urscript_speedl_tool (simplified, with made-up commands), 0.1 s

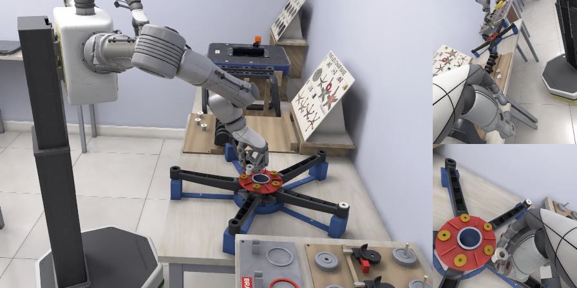R 130 672 1160, -9 99 9, 97 10 -24, 18, tips 16 32 134, 26 67 135, 7 66 135, -11 47 60. L -361 528 2118, 0 100 0, -54 0 84, 4, tips 17 -36 122, 19 -66 124, 7 -47 80, -11 -43 71. Base. Camera 1620, 2 46 89, 100 -4 0

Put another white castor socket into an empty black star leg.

right: speedl(in_tool([-0.239, 0.022, -0.022, 0.04, 0.04, 0.33]), a=5)
right: rq_move(246)
right: set_thumb([0.000, 0.000, 0.000])
right: set_index([0.000, 0.000, 0.000])
right: set_middle([0.000, 0.000, 0.000])
right: set_ring([0.000, 0.000, 0.000])
left: speedl(in_tool([0.000, 0.000, 0.000, 0.00, 0.00, 0.00]), a=5)
left: rq_move(246)
left: set_thumb([0.000, 0.000, 0.000])
left: set_index([0.000, 0.000, 0.000])
left: set_middle([0.000, 0.000, 0.000])
left: set_ring([0.000, 0.000, 0.000])
set_base([0.000, 0.000, 0.00])
